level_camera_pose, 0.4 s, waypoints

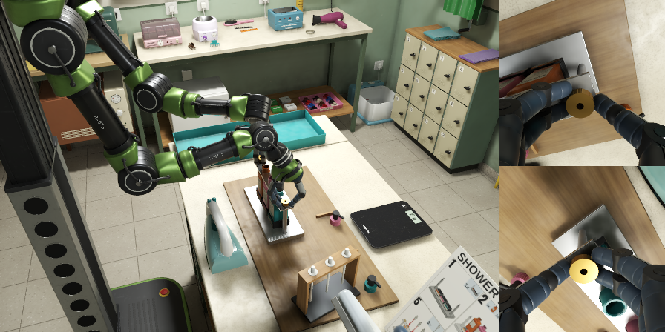R 83 839 955, -1 100 0, -97 -1 24, 19, tips 0 -18 146, 12 18 146, -12 18 147. L 12 839 1187, -1 100 -1, 11 1 99, 19, tips 0 18 146, 12 -18 147, -12 -18 147. Base. Camera 1006, -2 59 81, 100 3 0
R521710489499600500403499524019t500500500i500500500m500500500 L503710547499600499511501599019t500500500i500500500m500500500 B500500500

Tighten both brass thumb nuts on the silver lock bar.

R520709489499600499465500594002t500511496i500493497m500493497 L503710547500600500588500547002t500487495i500508497m500509497
